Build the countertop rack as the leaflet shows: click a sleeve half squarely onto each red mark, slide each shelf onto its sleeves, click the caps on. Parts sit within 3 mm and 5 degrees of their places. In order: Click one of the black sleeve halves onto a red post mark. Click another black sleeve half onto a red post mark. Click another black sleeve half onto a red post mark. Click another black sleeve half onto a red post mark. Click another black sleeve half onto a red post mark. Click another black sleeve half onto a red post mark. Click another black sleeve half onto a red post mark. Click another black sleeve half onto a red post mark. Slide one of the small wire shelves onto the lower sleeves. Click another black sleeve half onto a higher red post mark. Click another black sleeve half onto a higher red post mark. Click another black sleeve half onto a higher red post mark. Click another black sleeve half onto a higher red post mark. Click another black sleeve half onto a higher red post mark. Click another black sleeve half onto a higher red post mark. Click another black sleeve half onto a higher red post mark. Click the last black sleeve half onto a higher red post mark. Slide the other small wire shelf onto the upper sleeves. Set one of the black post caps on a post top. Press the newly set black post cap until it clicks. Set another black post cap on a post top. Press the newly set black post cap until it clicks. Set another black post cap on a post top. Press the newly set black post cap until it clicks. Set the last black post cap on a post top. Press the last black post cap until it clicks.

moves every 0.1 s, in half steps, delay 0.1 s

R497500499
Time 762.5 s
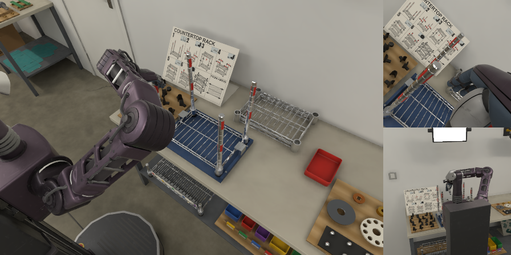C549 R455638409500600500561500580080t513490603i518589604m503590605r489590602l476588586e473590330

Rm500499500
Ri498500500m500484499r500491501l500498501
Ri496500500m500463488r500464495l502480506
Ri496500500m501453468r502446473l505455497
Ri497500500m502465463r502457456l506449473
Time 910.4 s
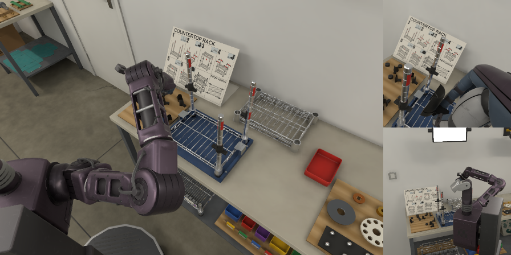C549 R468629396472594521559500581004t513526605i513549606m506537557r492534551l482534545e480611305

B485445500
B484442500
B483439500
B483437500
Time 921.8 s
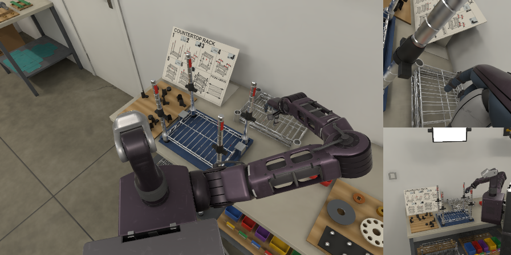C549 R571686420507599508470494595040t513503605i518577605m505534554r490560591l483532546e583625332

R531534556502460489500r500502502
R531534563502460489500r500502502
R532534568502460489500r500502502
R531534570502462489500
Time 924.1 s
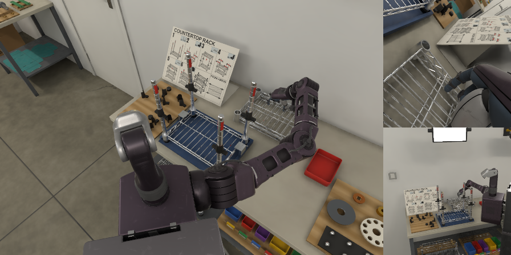C549 R584701448513598516424499565040t513503605i518577605m505534554r490577602l483532546e575665366

R512536518
R508552512
R503564505
R501564502
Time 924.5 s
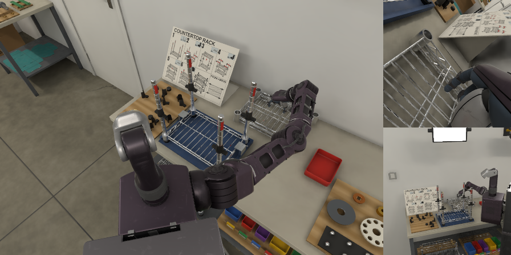C549 R587709452513598516424499565040t513503605i518577605m505534554r490577602l483532546e570666373

R499560498
R498552497
R496536498
R501540497t502503500
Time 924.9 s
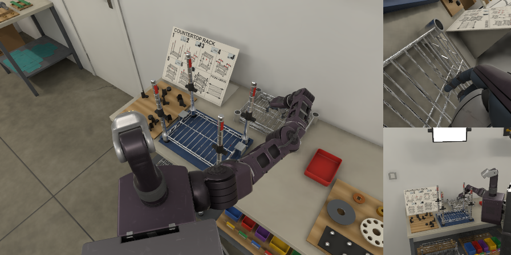C549 R586717452514598517424499565041t510501604i518577605m505534554r490577602l483532546e566669376

Rt507506501
R506536501t511509501
Rt515512501
Rt517515501
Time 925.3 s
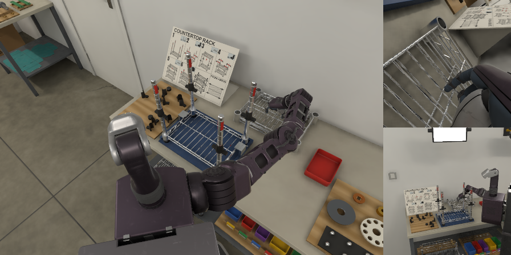C549 R586718452516597516424502565042t509501603i518577605m505534554r490577602l483532546e565670376

Rt516519501
R502522499t515521500
R502496499t514522500
R499454503t506508500
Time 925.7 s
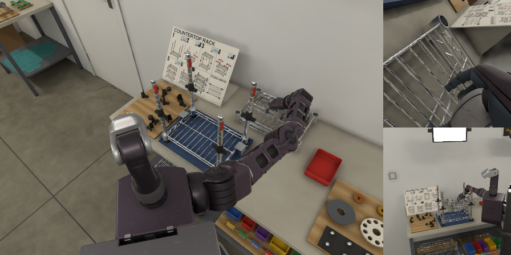C549 R587720452515598515424502565027t523516605i518577605m505534554r490577602l483532546e566670376

R493402497t492493500
R488388493t486487499i499498500
R490396495504500500500t494485499e523458480
R491412497507504500500t501491500e528462477
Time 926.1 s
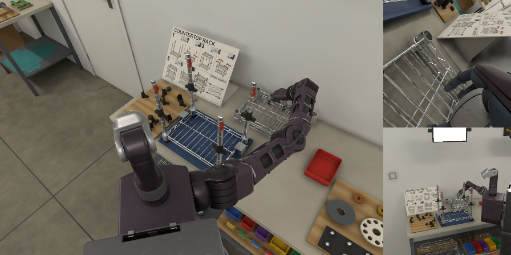C549 R586703452514598517424500565034t514508605i518577605m505534554r490577602l483532546e569666374

R491428494509506503500t505496500e526472471
R491450494508506505500
R495476496504504502500
Rt501500500
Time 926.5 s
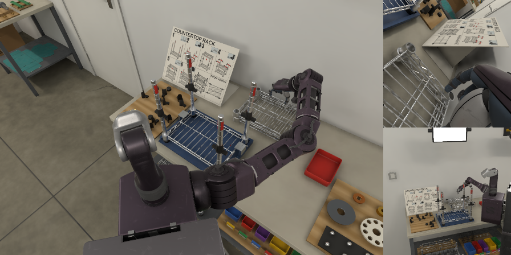C549 R585690451513597521426495567041t518502604i517577605m505534554r490577602l483532546e574660368

hold
hold
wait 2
Re503490498
R499498498
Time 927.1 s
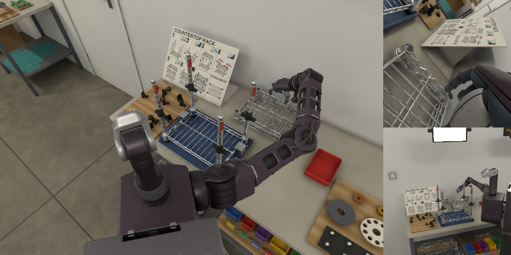C549 R585690451513597521426495567041t518502604i517577605m505534554r490577602l483532546e574660368

Re504484495
hold
hold
hold
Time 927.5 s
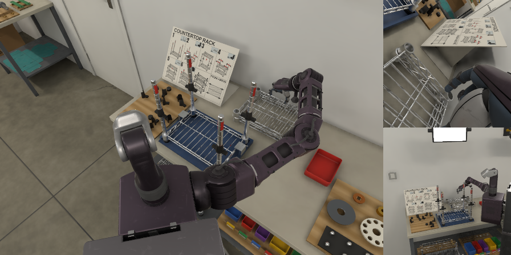C549 R585690451513597521426495568041t518502604i517577605m505534554r490577602l483532546e575657367

R497502499
R497510499e498510501
R496526498e500528500
R499542498e500544500
R499552498e500554500
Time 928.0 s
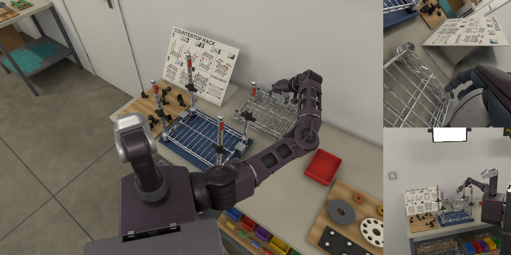C549 R585694451513597521426495567041t518502604i517577605m505534554r490577602l483532546e575662367

R497554499e500554500
R496548498e500550500
R499534498e498540501
R499514498e498520501
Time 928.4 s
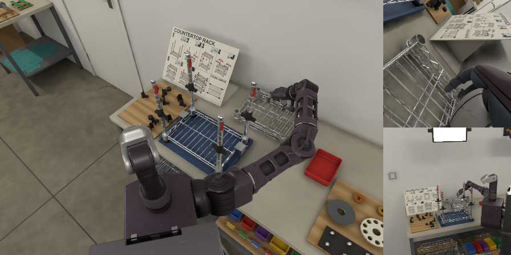C549 R585703451513597521426495567041t518502604i517577605m505534554r490577602l483532546e575670367

Re498506501
hold
hold
hold
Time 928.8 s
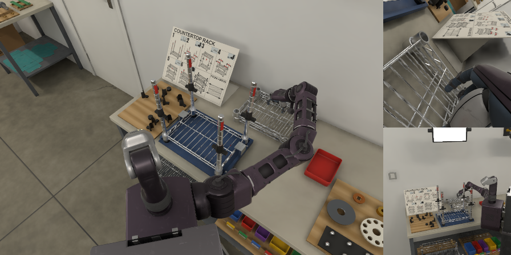C549 R585705451513597521426495567041t518502604i517577605m505534554r490577602l483532546e575672367

R493496493499498498500
R487490487496496498500
R491478482492494498500
R496472483490494499500
R500480488
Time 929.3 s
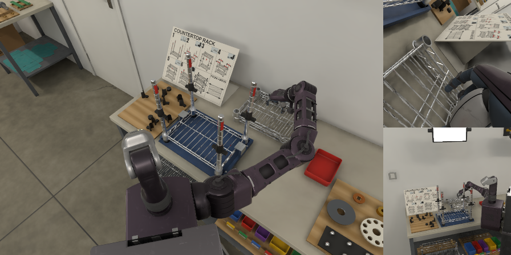C549 R584703449513597519425498566041t518502604i517577605m505534554r490577602l483532546e576671366

R497492495
hold
hold
hold
R504506514
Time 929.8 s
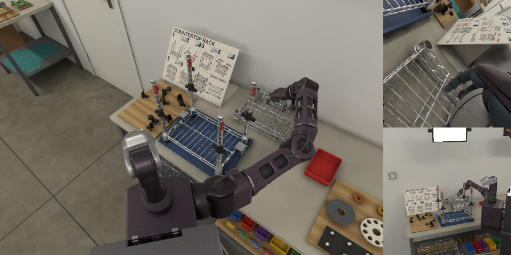C549 R584701448513598516424500565041t518502604i517577605m505534554r490577602l483532546e576670367

R509516528
R506536527
R503552515
R502564503500502500500
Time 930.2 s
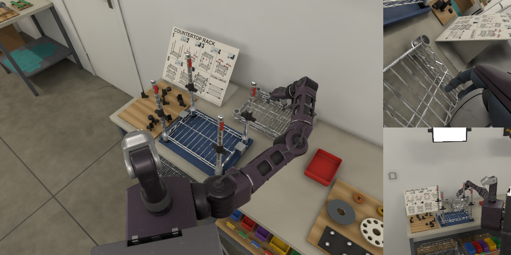C549 R585706453513598516424500565041t518502604i517577605m505534554r490577602l483532546e571672373

R501566502
R498560501e495518503
R497550499
R499534498
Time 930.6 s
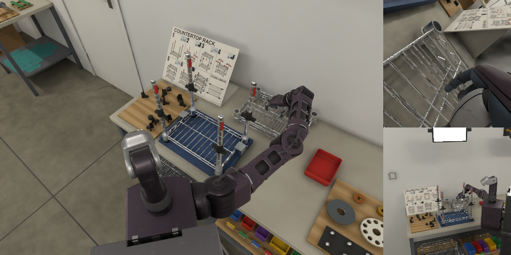C549 R586717453513598516424499565041t518502604i517577605m505534554r490577602l483532546e570675374

R499522498
hold
Rt496500500
Rt493500500r499502500
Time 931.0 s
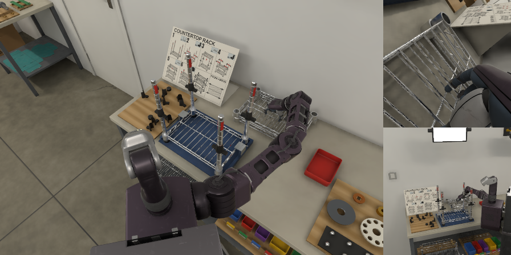C549 R586723453513598516424499565040t519503604i517577605m505534554r490576602l483532546e569677374

R498498497t491500499r499503500
Rt491501499r499504500
Rt493502499
Rt495502499i500487500r500488500
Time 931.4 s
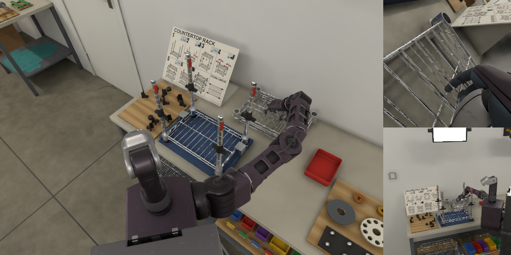C549 R586723453513598516424499565038t509505604i517577605m505534554r489578602l483532546e570677374

Rt497502499i501485500r500486500
hold
Ri500495500
Rt499499500i500495500
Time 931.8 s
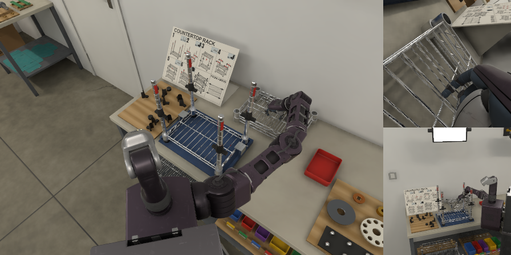C549 R586723453513598516424499565029t506507603i518564605m505534554r489565603l483532546e569677374

Rt499497500i499494499
Rt500495501
Rt501495501
Rt506497502i500500501
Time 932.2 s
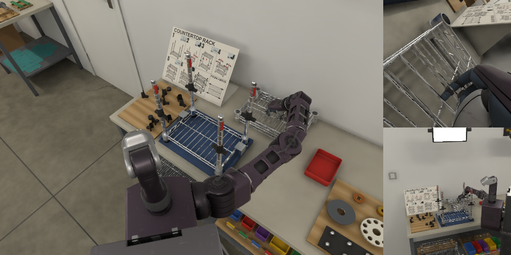C549 R586723453513598516424499565029t505504603i517559605m505534554r489564602l483532546e569677374

Rt509500501i501504501
Rt509501500i502507501
Ri501505501
Rt503501500i500501500
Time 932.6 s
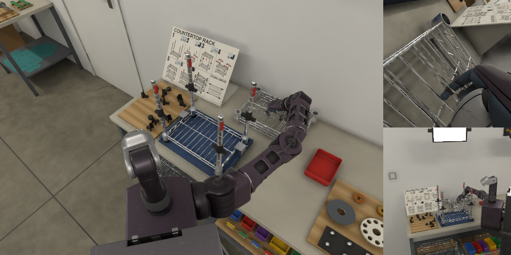C549 R586723453513598516424499565033t513502605i518562606m505534554r489564602l483532546e569677374

Rt502507500i499498499
Rt503520500
Rt502525501
Rt501522500
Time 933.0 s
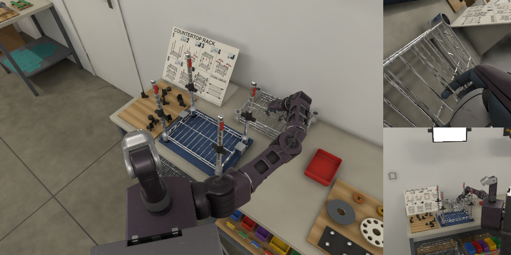C549 R586723453513598516424499565026t517509605i518563605m505534554r489564602l483532546e570677374

Rt500526497i500498501r500498500
Rt499532493i500494501
Rt498532492i500488500
Rt497532491
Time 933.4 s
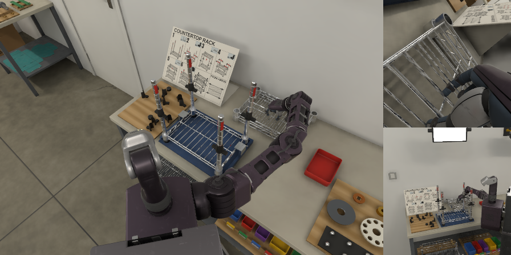C549 R586723453513598516424500565020t517519607i518569606m505534554r489568603l483532546e570677374

Rt496531491
Ri500484499r501494499
hold
hold
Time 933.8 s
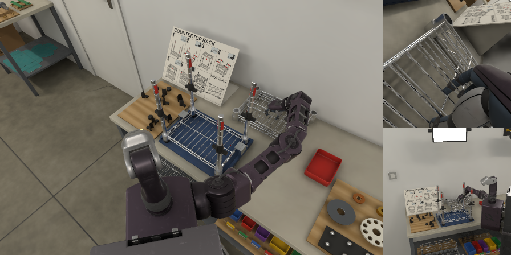C549 R586723453513598516424500565018t513522606i518571606m505534554r488569603l483532546e569677374

hold
R497466499
R494434499
R486414497502498499500
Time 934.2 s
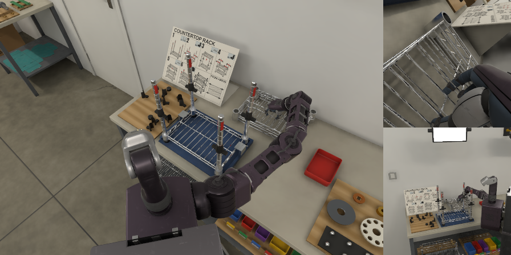C549 R586721453513598515424500565018t512522606i518571606m505534554r489570603l483532546e570677374

R473414496
R447422496503496498500
R426432496505494497500
R424440492507494496500
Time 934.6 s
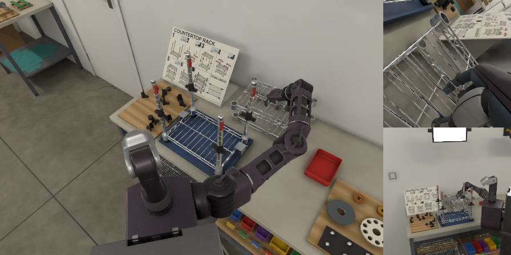C549 R581706453513598517423500564017t511522606i518571606m505534554r489571603l483532546e572671372

R438448493506496498500
R463468495504498500500
hold
R496496498
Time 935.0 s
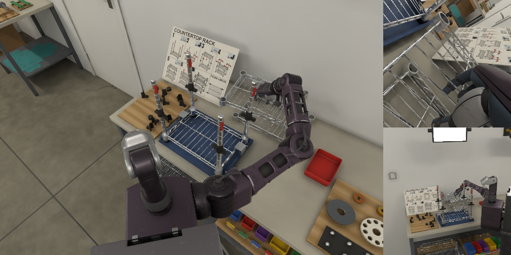C549 R569696453515597520421499562017t511523606i518571606m505534554r489571603l483532546e575670368

R498496497
hold
R498492497
R498488497e502486499
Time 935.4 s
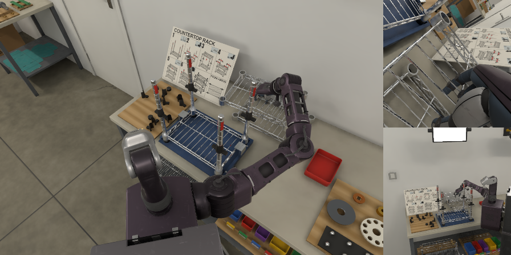C549 R568696453515597520421499562017t511523606i518571606m505534554r489571603l483532546e575670368

R499478498e500480500
R499468498e500468500
R496460498e500462500
R496450498e501454497
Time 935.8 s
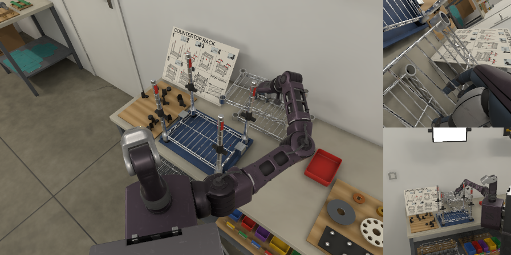C549 R569693453515597520421499562017t511523606i518571606m505534554r489571603l483532546e575666368

R498442497e500450500
R498436497e499448503
R498440497e499450503
R496448498e498456501
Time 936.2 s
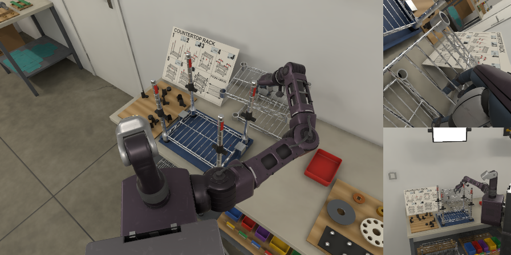C549 R568683453515597521421499562017t511523606i518571606m505534554r489571603l483532546e575657368

R498452497e500456500
R498448497e500452500
R499446498e500450500
R498452497e500456500
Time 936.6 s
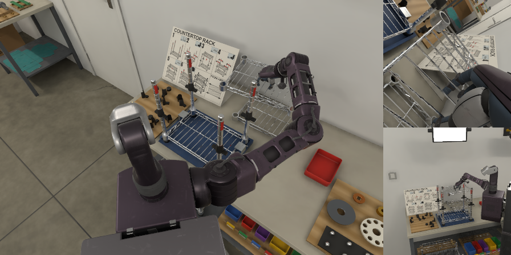C549 R568672453515597520421499562017t511523606i518571606m505534554r489571603l483532546e575645368

R496452498e500456500
R498450497e500454500
R498446497e500450500
R498446497e500450500
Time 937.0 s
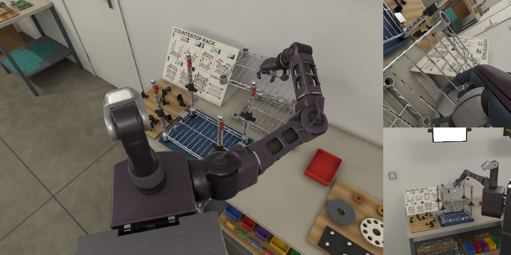C549 R568664453515597520421499562017t511523606i518571606m505534554r489571603l483532546e575638368

R496446498e500450500
R496448498e500452500
R498452497e500456500
R498452497e500456500
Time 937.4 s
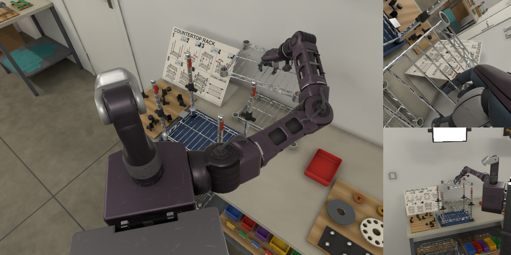C549 R568654453515597521421499562017t511523606i518571606m505534554r489571603l483532546e575628368

R498448497e500452500
R496446498e500450500
R498450497e500454500
R498454497e500458500
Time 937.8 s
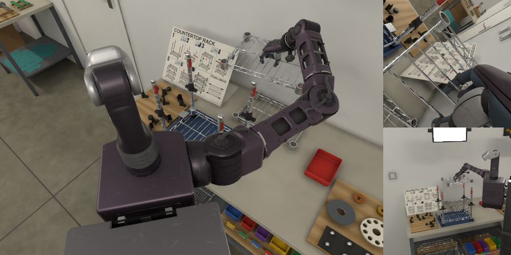C549 R568645453515597520421499562017t511523606i518571606m505534554r489571603l483532546e575619368

R498456497e500460500
R498456497e500460500
R498454497e500460500
R498460497e500464500
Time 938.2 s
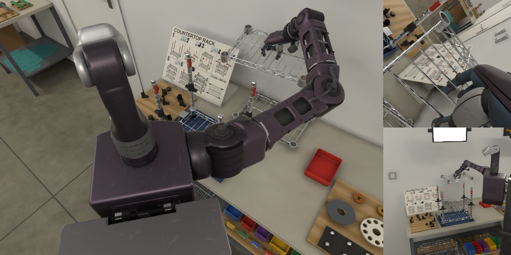C549 R569636453515597520421499562017t511523606i518571606m505534554r489571603l483532546e575611368

R496464498e500466500
R495470496e500470500
R495474496e502472499
hold
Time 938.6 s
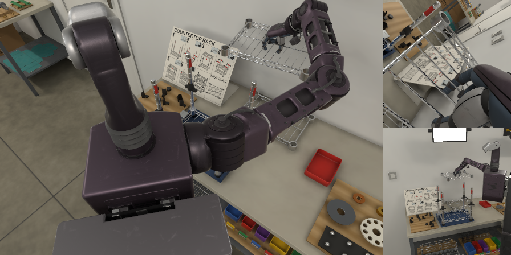C549 R568629453515597520421499562017t511523606i518571606m505534554r489571603l483532546e575602368

hold
hold
R468490487
R435488478499500498500
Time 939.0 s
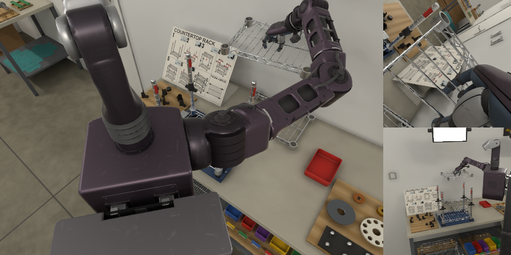C549 R568629453515597520421499562017t511523606i518571606m505534554r489571603l483532546e575602368

R406488465497498499500
R393492460
R385494455
R387496454
